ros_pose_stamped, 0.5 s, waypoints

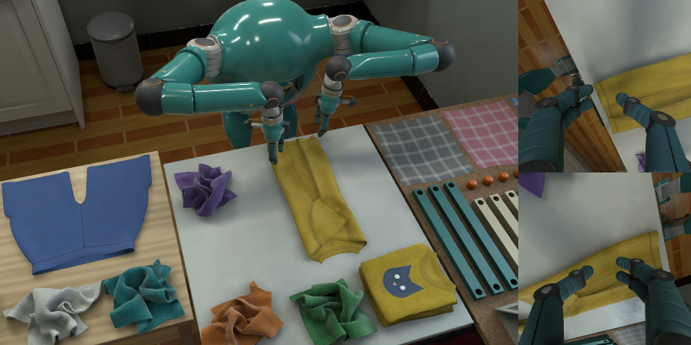R 417 -93 871, 6 10 -99, -91 42 -1, 32, tips 0 -25 146, 12 24 147, -12 24 147. L 340 82 860, -1 -9 -100, 93 -37 3, 32, tips 0 25 146, 12 -24 146, -12 -24 146. Base. Camera 1294 -433 1993, -58 19 -79, 29 96 2
right_pose: {position: {x: 0.4172, y: -0.0929, z: 0.8712}, orientation: {x: -0.538, y: 0.841, z: 0.026, w: 0.053}}
right_gripper: {position: 0.0317}
right_thumb: {thumb_x: 0.0000, thumb_y: -0.0249, thumb_z: 0.1455}
right_index: {index_x: 0.0115, index_y: 0.0240, index_z: 0.1466}
right_middle: {middle_x: -0.0115, middle_y: 0.0240, middle_z: 0.1466}
left_pose: {position: {x: 0.3400, y: 0.0816, z: 0.8599}, orientation: {x: 0.829, y: 0.558, z: -0.028, w: 0.035}}
left_gripper: {position: 0.0316}
left_thumb: {thumb_x: 0.0000, thumb_y: 0.0250, thumb_z: 0.1457}
left_index: {index_x: 0.0115, index_y: -0.0239, index_z: 0.1465}
left_middle: {middle_x: -0.0115, middle_y: -0.0236, middle_z: 0.1464}
base: {forward: 0.0000, left: 0.0000, turn_left: 0.000}

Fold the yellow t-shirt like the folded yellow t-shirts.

right_pose: {position: {x: 0.3404, y: -0.0608, z: 0.8242}, orientation: {x: -0.701, y: 0.711, z: 0.037, w: 0.035}}
right_thumb: {thumb_x: 0.0000, thumb_y: -0.0248, thumb_z: 0.1460}
right_index: {index_x: 0.0115, index_y: 0.0236, index_z: 0.1467}
right_middle: {middle_x: -0.0115, middle_y: 0.0244, middle_z: 0.1467}
left_pose: {position: {x: 0.3405, y: 0.0583, z: 0.8233}, orientation: {x: 0.710, y: 0.702, z: -0.036, w: 0.034}}
left_gripper: {position: 0.0320}
left_thumb: {thumb_x: 0.0000, thumb_y: 0.0253, thumb_z: 0.1458}
left_index: {index_x: 0.0115, index_y: -0.0243, index_z: 0.1471}
left_middle: {middle_x: -0.0115, middle_y: -0.0243, middle_z: 0.1471}
base: {forward: 0.0001, left: 0.0001, turn_left: 0.000}
